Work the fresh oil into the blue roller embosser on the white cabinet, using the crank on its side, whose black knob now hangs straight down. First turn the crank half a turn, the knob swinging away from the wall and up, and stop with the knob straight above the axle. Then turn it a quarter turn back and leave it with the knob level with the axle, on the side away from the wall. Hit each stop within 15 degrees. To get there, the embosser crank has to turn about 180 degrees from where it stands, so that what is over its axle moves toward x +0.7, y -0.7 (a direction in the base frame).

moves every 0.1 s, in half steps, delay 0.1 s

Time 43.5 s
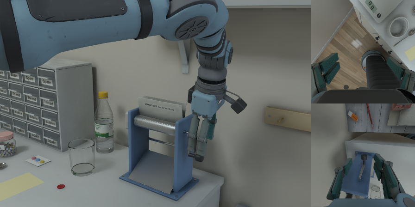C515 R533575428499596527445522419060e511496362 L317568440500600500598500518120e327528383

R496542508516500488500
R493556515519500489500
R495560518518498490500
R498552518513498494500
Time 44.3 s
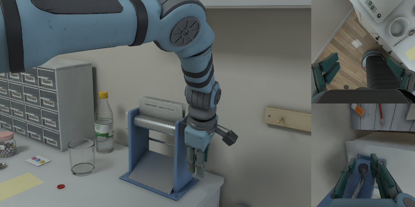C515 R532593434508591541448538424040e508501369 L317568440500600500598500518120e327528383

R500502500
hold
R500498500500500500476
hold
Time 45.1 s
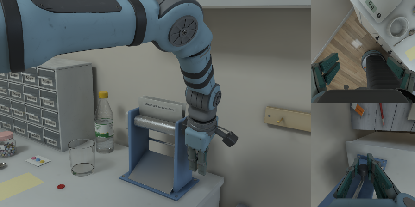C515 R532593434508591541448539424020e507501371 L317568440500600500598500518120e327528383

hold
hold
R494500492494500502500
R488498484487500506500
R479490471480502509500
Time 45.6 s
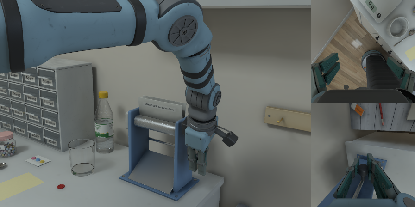C515 R532593433507592539448537423020e507501371 L317568440500600500598500518120e327528383

R471480459472502512500
R469468456472502510500
R471458459475502506505
R477450467480502499500
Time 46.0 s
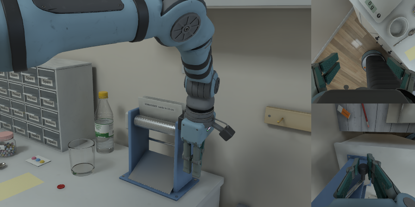C515 R527590426501598522445519419020e508498368 L317568440500600500598500518120e327528383

R483444475483502497500
R490440485489502495500
R495438493494500492500
R501440504500500490500
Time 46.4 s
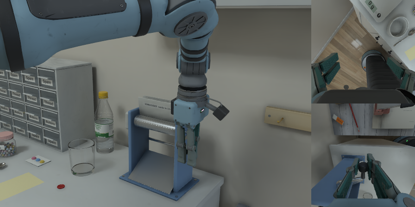C515 R524579420503600509444509418021e510495362 L317567440500600500598500518120e327528383

R506444513502502489500
R512444521506502488500
R517450527511502488500
R521458534515500487500
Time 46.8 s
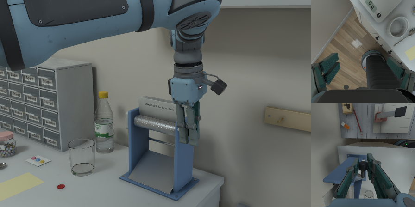C515 R525567421511599509444514418021e511492359 L317567440500600500598500518120e327528383

R525468539517500486500
R525478539518500487500
R524488537519500492500
R518496529515500494500
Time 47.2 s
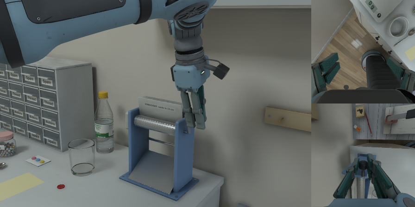C515 R529559428520596519446527420021e510489359 L317567439500600500598500518120e327528383

R511500519509500496500
hold
hold
R500500503502500499500
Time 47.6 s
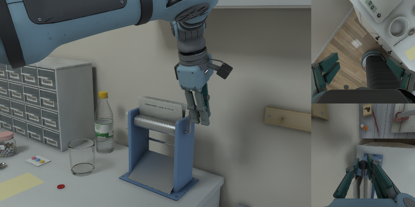C515 R532559432522594526447534422021e510490359 L317567440500600500598500518120e327528383

hold
hold
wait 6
R495500496498500501500
R490500490494500502500
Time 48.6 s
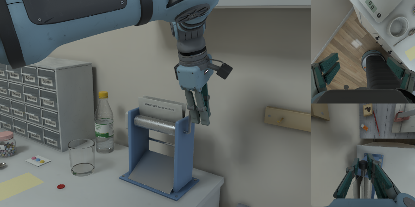C515 R532559432523594526447535423021e511490359 L317567440500600500598500518120e327528383

R480506475486500508500
R471512459480500509500
R470520457481500511500
R472530461483500514500
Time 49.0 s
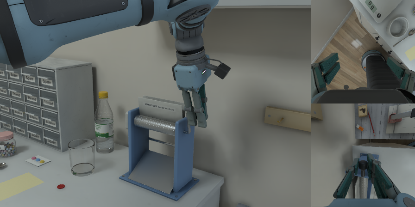C515 R529560428520596519446527420021e511490358 L317568440500600500598500518120e327528383

R477540467484500516500
R483546475489500515500
R487550482492498513500
R494548487495498511500
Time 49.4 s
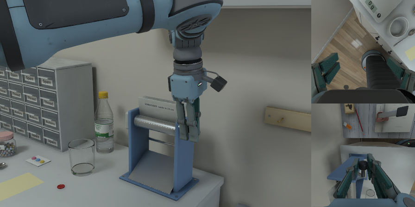C515 R524567421510599510444514418021e512494358 L317567440500600500598500518120e327528383

R498536494499500506500
R499522498501500504500
R500510500
hold
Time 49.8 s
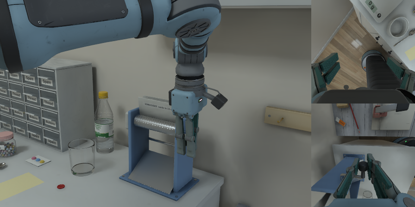C515 R523575420504600509444510418021e512496360 L317568440500600500598500518120e327528383

hold
R502502499499500498519
hold
hold
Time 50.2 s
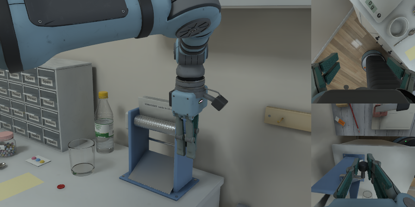C515 R523576420504600509444510418023e511495360 L317568440500600500598500518120e327528383

hold
R500496500500500500521
R497486500
R496472498498500497533
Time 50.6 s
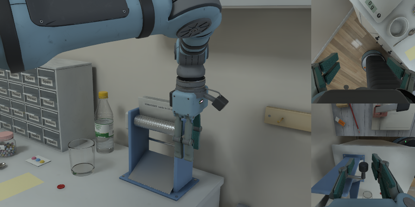C515 R523575420504600509444510418055e511495360 L317567440500600500598500518120e327528383

R497452495495500493500
R495434496496502491500
R490430497496502491500
R488430496493502490500
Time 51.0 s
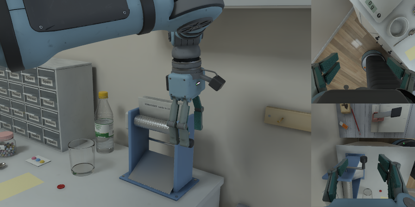C515 R522564419510599506444511418080e512494357 L317568440500600500598500518120e327528383

R489442498494500492500
R490458500497500495500
R496478501
hold
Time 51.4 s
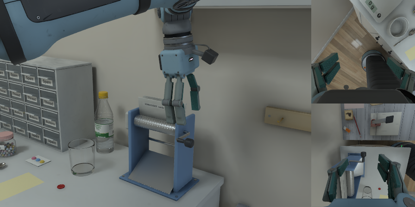C515 R520553419515599503444511418080e510486358 L317568440500600500598500518120e327528383

hold
hold
R499498498
hold
